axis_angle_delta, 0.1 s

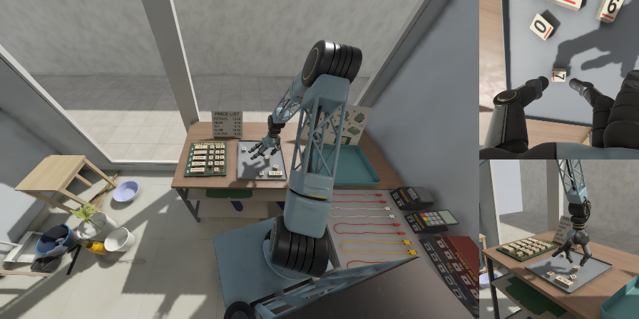R 656 -219 58, 1 3 -100, 9 99 3, 39, tips 0 -32 176, 30 122 159, 0 30 178, -30 123 159. Camera 13 181 908, 60 -18 -78, -29 -96 0

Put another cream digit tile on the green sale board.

position: 0.0 0.1 -0.4; rotation: -0.33 0.26 0.91 0.1; thumb: 0.0 0.0 0.0; index: 0.0 0.4 -0.3; middle: 0.0 0.0 0.0; ring: 0.0 0.2 -0.2
